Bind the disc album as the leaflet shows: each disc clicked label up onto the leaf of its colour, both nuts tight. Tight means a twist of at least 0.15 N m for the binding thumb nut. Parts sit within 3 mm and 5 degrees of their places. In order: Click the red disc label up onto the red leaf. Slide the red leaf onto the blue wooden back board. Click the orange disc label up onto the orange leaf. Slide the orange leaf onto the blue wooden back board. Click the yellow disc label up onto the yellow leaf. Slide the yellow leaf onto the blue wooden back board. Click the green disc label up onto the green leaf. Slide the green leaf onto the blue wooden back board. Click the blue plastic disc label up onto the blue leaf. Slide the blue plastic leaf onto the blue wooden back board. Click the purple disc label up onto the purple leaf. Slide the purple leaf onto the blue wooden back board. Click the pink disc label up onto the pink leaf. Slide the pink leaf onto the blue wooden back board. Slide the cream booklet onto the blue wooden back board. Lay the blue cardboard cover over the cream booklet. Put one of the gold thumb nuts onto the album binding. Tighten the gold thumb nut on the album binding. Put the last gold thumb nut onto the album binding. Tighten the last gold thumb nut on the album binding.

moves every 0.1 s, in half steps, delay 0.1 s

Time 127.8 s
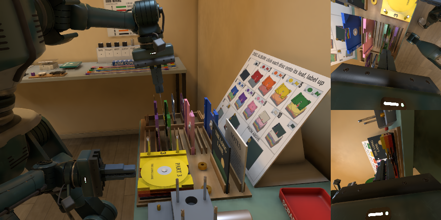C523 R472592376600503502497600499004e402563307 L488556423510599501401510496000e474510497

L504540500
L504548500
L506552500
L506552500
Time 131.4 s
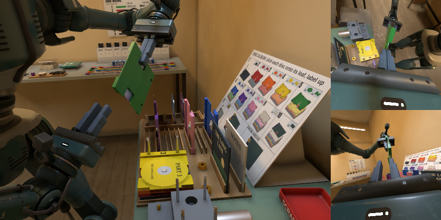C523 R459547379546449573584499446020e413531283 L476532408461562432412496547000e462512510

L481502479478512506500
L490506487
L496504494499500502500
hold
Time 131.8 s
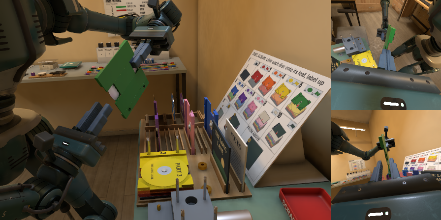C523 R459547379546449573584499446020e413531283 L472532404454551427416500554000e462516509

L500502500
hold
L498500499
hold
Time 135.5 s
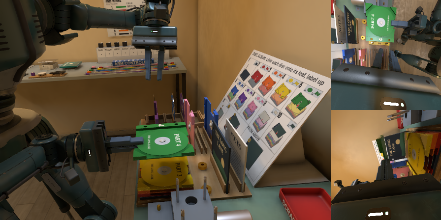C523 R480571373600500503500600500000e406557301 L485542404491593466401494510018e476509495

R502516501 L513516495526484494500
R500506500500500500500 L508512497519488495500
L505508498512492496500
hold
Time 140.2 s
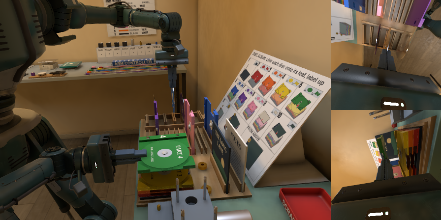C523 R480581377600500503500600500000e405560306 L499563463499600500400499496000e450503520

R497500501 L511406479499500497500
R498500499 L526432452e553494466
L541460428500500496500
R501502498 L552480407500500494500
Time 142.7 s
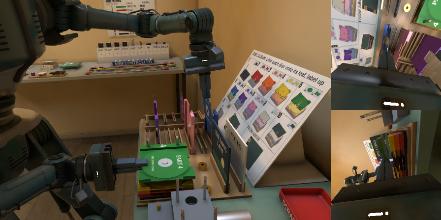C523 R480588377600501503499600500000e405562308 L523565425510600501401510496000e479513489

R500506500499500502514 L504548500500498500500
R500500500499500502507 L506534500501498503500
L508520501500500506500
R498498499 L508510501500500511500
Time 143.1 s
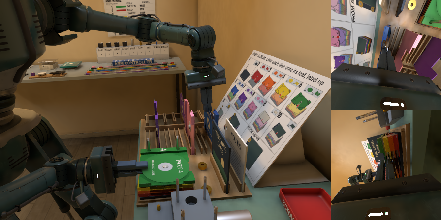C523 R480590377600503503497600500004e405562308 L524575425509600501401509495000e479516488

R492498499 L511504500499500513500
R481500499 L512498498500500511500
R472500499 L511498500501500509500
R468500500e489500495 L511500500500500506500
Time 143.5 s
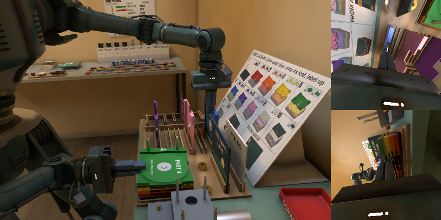C523 R479590377600503503497600500004e404562307 L526576425501600501400501495000e480517484

R471500501e492500494 L510500502
R483500499 L506500500499500502500
R492500499 L506500500
hold
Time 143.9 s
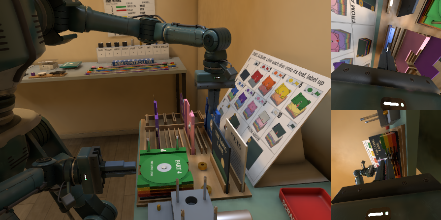C523 R472590377600503503497600500004e402562306 L528576425496600500400496495000e481517482

hold
hold
R496492498 L502500501
R492482499498500499500 L500498500500500496500
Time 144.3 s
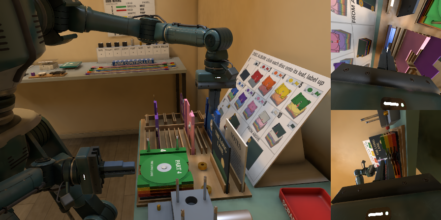C523 R472590377600503503497600499004e401562306 L528576425496600500400496495000e481517482

R487466499492498492500 L496492500500500494500
R483452499484494480516 L494480500500500494500
R480442496469490465500e509480478 L494458500500500496500
R480438496455486453500e518474473 L496438500
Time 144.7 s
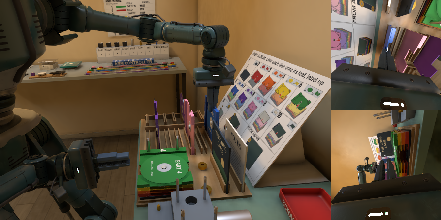C523 R469581376600493507507599490012e400561304 L527573425499600501400499495000e481516483

R481436499449484446500e520468467 L498414499
R480436501444484442500e522462463 L498396499
R478438500444482442500e522456462 L494388498498502499500
R478440502444482442500e522448457 L486394496493504501500
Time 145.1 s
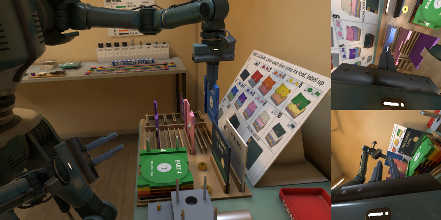C523 R465567376588462527547578458020e405554297 L527554425500600500400500495000e482509484

R476442501442482441500e521440455 L464412487481510505500
R475444503444482442500e518434456 L436438476466520510500
R479450504449482446500e517434459 L408462466449528513500
R484456506456486454500e514440467 L387480460437534517500
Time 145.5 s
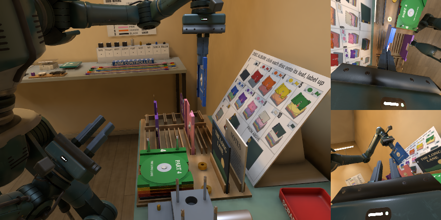C523 R460556376565447554575535444020e409542287 L519538422496599486400496504000e480504489

R492466510468490467500e513454479 L375488457431538519500
R499476513480494481500 L371488455429540520500
R502486510 L375486457431538519500
R504492506499498497500 L386488461438534518500e455522542
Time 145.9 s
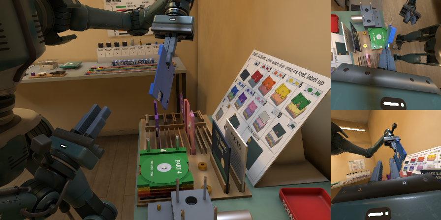C523 R458548379547449572584500445020e412532282 L494534413475580445406493533000e469511504

R503496503 L410492467453526515500e467520527
L433500472465518511500e480522511
L463504480e492514503
L483504489493504501500
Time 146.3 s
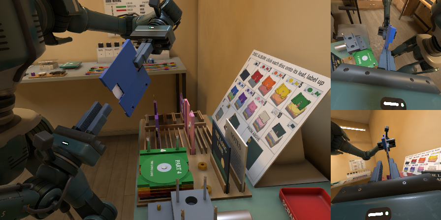C523 R459547380546449573584499446020e412531283 L473532405454551427415500553000e461516510

L496502494
L499502497499500502500
hold
hold
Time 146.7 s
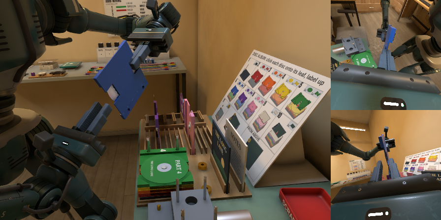C523 R459547379546449573584499446020e412531283 L472533404454550427416500554000e461517509

hold
R503494508500500500496
R510488517
R516480528499500497500
R521476533
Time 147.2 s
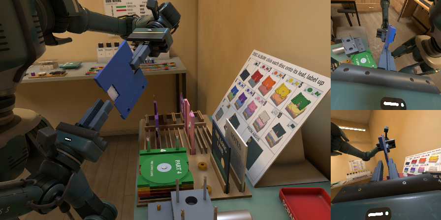C523 R460545382546449573584499446016e413531283 L472533404454550427415500553000e461517509

R518480529 L500500500
R512488518500500500484
R503494508
hold
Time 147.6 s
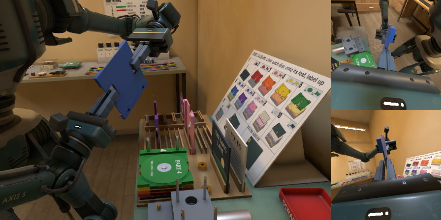C523 R463542387545449573584498446003e417532286 L472533404454550427415500553000e461517509

hold
L500500500500500500518
hold
hold
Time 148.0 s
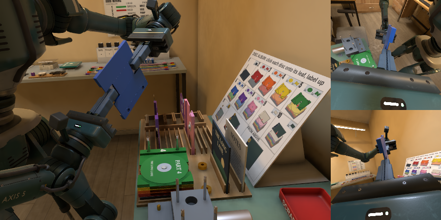C523 R463542387546449573584498446000e417532286 L472533404454550427416500554006e461517509

hold
hold
R500504496502502501500 L505494509
R499508491505502504500 L511490515502500501500
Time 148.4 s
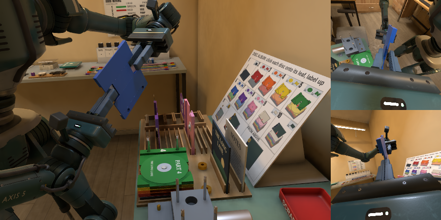C523 R463542387545449573584498446000e417532286 L472533404454550427416500554018e461517509

R502514484516504518500e492514503 L518488520507496499500
R511520479529508529500e487528510 L522494520512492496500
R520526478543514544500e481548520 L522504509520486493500
R527530477555518555500e478558528 L520514499526482494500
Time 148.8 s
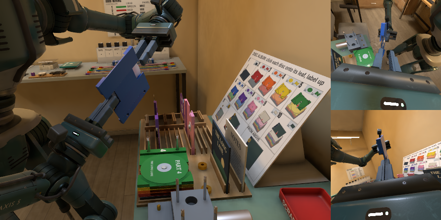C523 R465545383557447562580520444000e415536287 L476531408458556429413498550018e461514511

R530534474562518560500e476558531 L516520492529482493500
R532536474562518560500e475550529 L516522492532482491500
R531538476562518560500e475544529 L516522492532480491500
R530542475562518560500e479538526 L516522492532480491500
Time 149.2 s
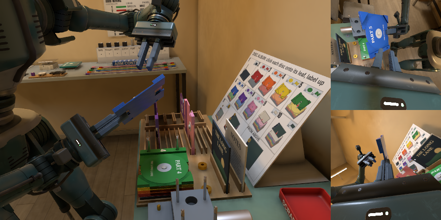C523 R471553378586458530551574456000e410547293 L480535407471573438407493536018e464513508

R526544478558518559500e482532523 L516522492530480491500
R525548482555516555500e485526520 L516522492530480491500
R524554490543512544500e492520520 L516520494529480493500
R521558496529508529500e496518520 L516520494531480493500
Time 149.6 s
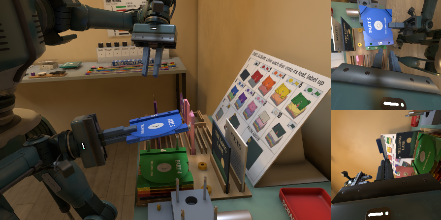C523 R476562374599487508514598486000e406554298 L483539405482586451403493523018e471511502

R515556500515504515500e499514517 L516520494532480491500
R509548504 L514518493532480491500
R505530504 L513518495530482491500
R502516501500500500500 L512516496527484492500
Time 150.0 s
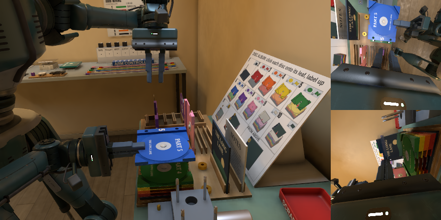C523 R480575373600500503500600500000e405558301 L486544403495596473400496505018e478509492

L510510498519488495500
L505506498512492498500
L503504499505496498500
L500502500503498499500
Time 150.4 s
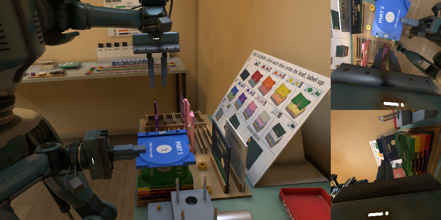C523 R480576373600500503500600500000e405558302 L488546403499599485400499497018e482508485

hold
hold
hold
R501500503 L506504516502500501500
R500500506 L513506536
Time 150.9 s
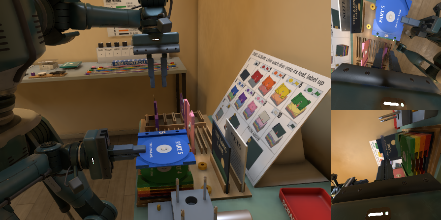C523 R480576373600500503500600500000e405558302 L488546403500599486400499496018e482508484

R500502511 L521510565504500500500
R499502513 L528514589506500500500
R499502513 L535518608506500500500
R500502511 L538520613507500499500
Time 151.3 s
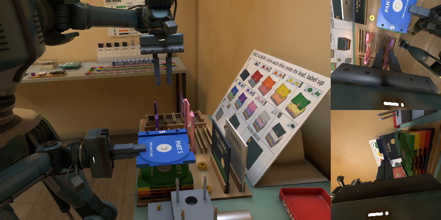C523 R480576375600500503500600500000e405559304 L492548416500599490400499496018e477508494

R501504507 L538518617509500499500
R501506503 L537518615508500501500
R500510500 L537520615508500501500e445482553
R498512499 L537522610509500499500
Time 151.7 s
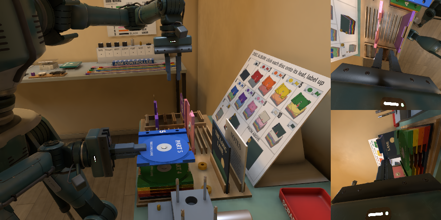C523 R480577377600500503500600500000e406560305 L499552438500600494400499496018e464506509

R500514500 L531532593507500499500
R500516500 L522546572506500500500
R500512500 L516556546
R500508500 L507554520
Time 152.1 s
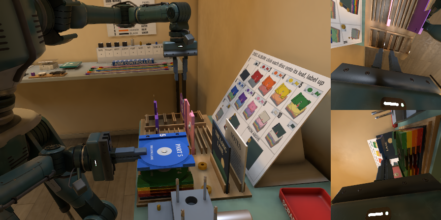C523 R480580377600500503500600500000e405560306 L507560461499600499400499496018e455505516

R500506500 L502538505
L500520500
L501508498
L500504500
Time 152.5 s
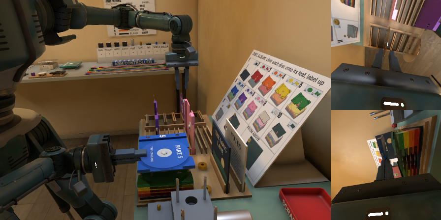C523 R480581377600499503501600501000e405561306 L507568464499600500400499496018e455506517

hold
hold
hold
L500508500500500500497
L500518500
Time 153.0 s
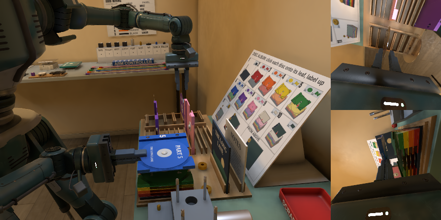C523 R480581377600499503501600501000e405561306 L507569464499600500400499496018e455506517

L500530500
L501534498
L501528498
L500520500501500498485
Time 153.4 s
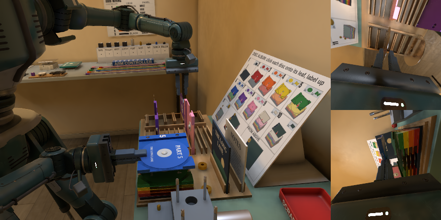C523 R480581377600499503501600501000e405561306 L507574464499600500400499496015e455507516

hold
hold
hold
hold
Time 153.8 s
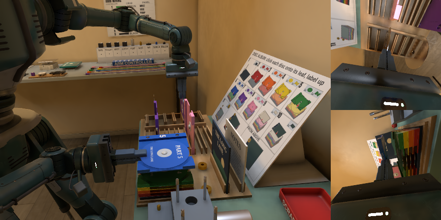C523 R480581377600499503501600501000e405561306 L507577464500600500400500496000e455508516

L500490500
L500476500
R502504501 L500452500
L500428500
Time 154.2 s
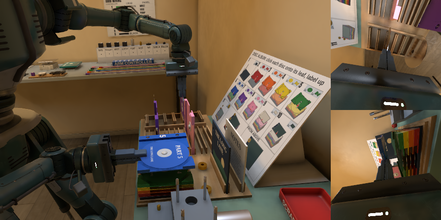C523 R480581377600499503501600501000e405561306 L507575464500600500400500496000e455508516

L500402500
R499502502 L499390497
R497502501 L491394485
L480410470500500500500e517482490
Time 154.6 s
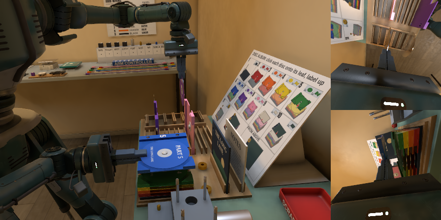C523 R480581377600499503501600501000e405561306 L507558464500600500400500496000e454504517

R498504499 L460442445501500498500e521486487
L444470421500500496500
R499504497 L431490404500500494500
R501502498 L429498399500500494500
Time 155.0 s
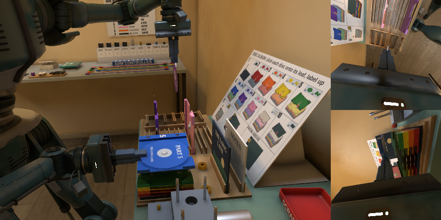C523 R480581377600499503501600501000e405561306 L499541452502600501400502496000e459501514

L425502398500500494500
L430506402499500493500
R500504500 L445524419
L461546438499500497500
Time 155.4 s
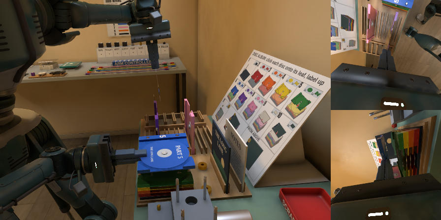C523 R480581377600500503500600500000e405561306 L484541431508600501400508496000e470503503

L481560466
L497564486
L502546496
L503524499
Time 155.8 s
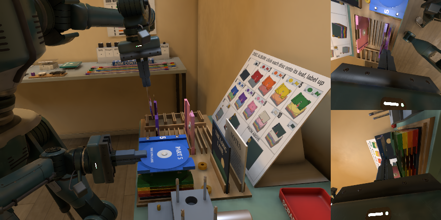C523 R480581377600500503500600500000e405561306 L479553422510600501401510496000e475509496

L502510501
hold
L500502500
hold
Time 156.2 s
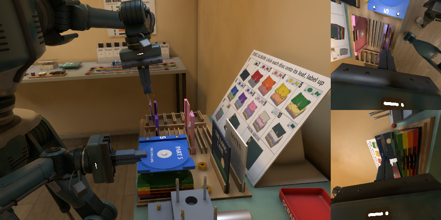C523 R480581377600500503500600500000e405561306 L480556422510600501401510496000e475511497

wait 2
R500506500 L500506500e500494500
R500516500 L502516501
R499524502499500502500e503502508 L504528500
R499528502500502504500e503502508 L506540500501500498500
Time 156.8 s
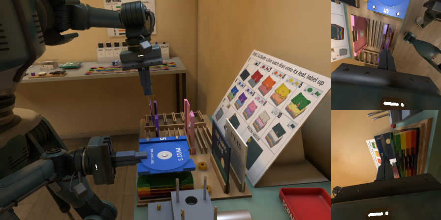C523 R480583377600500503500600500000e405561307 L480558422509600501401509496000e474510497

R500522500 L506548500
R500516500501500503514 L506552500
R500508500499498502507 L506552500
L506546500499500502500
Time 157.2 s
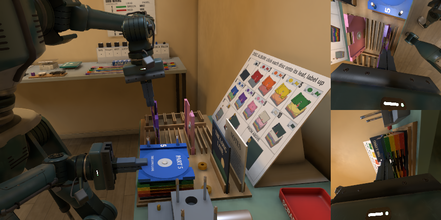C523 R480588377600502502498600500005e405562308 L481568422510599501401510496000e473514497

L506534500498500504500
L508520501500500506500
R496498500 L511508500500500511500
R487498499 L511502500499500513500
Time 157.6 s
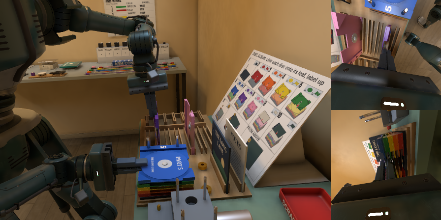C523 R480588377600502503498600499004e405561308 L482575422508600501400508496000e473517497

R474500500 L511498500500500511500
R466500499 L511498500499500508500
R470500499 L511500500500500506500
R478498500 L511500500
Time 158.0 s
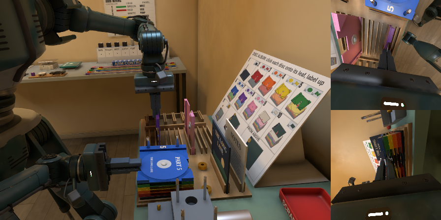C523 R476588377600503503497600499004e402562307 L484576422499600501400499496000e473517497

R487500499
L506500500500500500500
hold
hold
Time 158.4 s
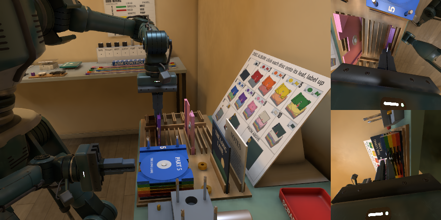C523 R472588376600503503497600499004e400562306 L486576423496600501400496496000e473517496

hold
R496490500 L502498501500500496500
R491478501499500497500 L500496500
R484462498489498489500e504492486 L496488498500500494500
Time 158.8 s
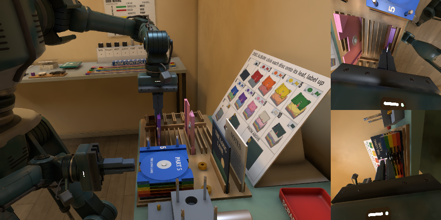C523 R472587376600502503498600499004e400562306 L486576423496600500400496496000e473517496

R480448496477494477516e508486480 L494476500500500494500
R480436496460488460500e511478472 L496450500
R479432498447482445500e516470468 L497424501
R478432500438480435500e521460461 L498400499501500498500
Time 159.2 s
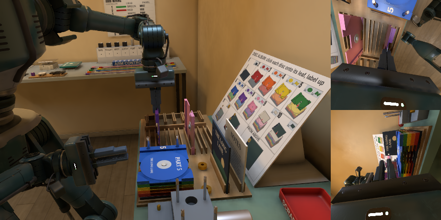C523 R468576376599487509515597483013e401559301 L485570422499600500400499496000e473515497

R476434501436480435500e524452458 L496386498
R474436500436480435500e525442454 L495384496493504501500
R474438500436480435500e523434449 L493394491483510504500
R475444503438480435500e522430453 L487426479463520511500
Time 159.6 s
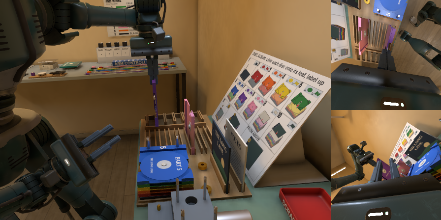C523 R463561376580454538560562449020e406549292 L484546422500600498400500496000e475506496

R476448505442480441500e518428456 L481456466446530516500
R485458509456486456500e516440468 L476476460431538519500
R493468512470490468500 L470482457423542520500
R500478511484494482500 L470482457420542521500
